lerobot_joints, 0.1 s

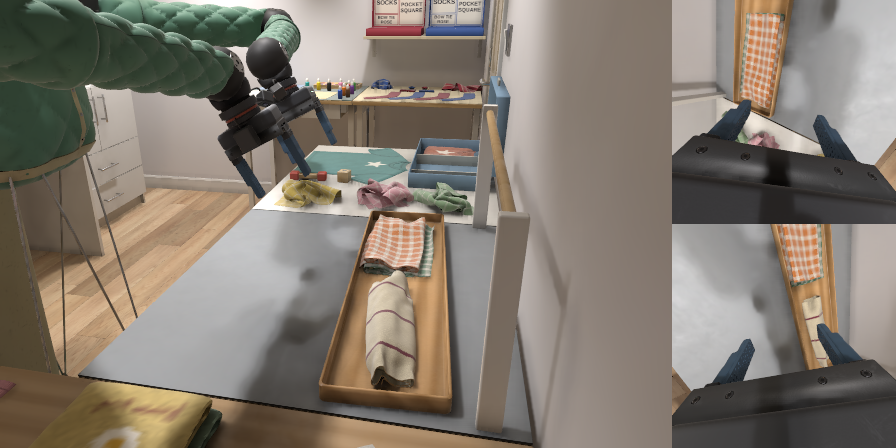R joints 97 51 -107 131 -124 74 2, 669 -162 205, 47 2 -88, 88 -8 47, 88. L joints 85 42 -94 126 -124 77 -9, 690 64 205, 45 -12 -88, -88 9 -47, 88. Torso joints 719. Base. Camera 875 -1063 494, -11 92 -38, 99 11 -1
{"right_j1.pos": 96.5, "right_j2.pos": 50.8, "right_j3.pos": -107.2, "right_j4.pos": 130.8, "right_j5.pos": -124.0, "right_j6.pos": 73.7, "right_j7.pos": 1.6, "right_grip.pos": 80, "left_j1.pos": 85.4, "left_j2.pos": 42.5, "left_j3.pos": -94.1, "left_j4.pos": 125.8, "left_j5.pos": -124.3, "left_j6.pos": 76.6, "left_j7.pos": -8.8, "left_grip.pos": 80, "t1.pos": 719.3, "forward.pos": 0.0, "left.pos": 0.0, "turn_left.pos": 0.0}

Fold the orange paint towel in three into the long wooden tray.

{"right_j1.pos": 97.8, "right_j2.pos": 53.6, "right_j3.pos": -107.0, "right_j4.pos": 133.3, "right_j5.pos": -120.2, "right_j6.pos": 74.9, "right_j7.pos": 0.4, "right_grip.pos": 83, "left_j1.pos": 86.6, "left_j2.pos": 41.3, "left_j3.pos": -93.9, "left_j4.pos": 127.3, "left_j5.pos": -121.0, "left_j6.pos": 79.0, "left_j7.pos": -7.1, "left_grip.pos": 82, "t1.pos": 719.8, "forward.pos": 0.0, "left.pos": 0.0, "turn_left.pos": 0.0}
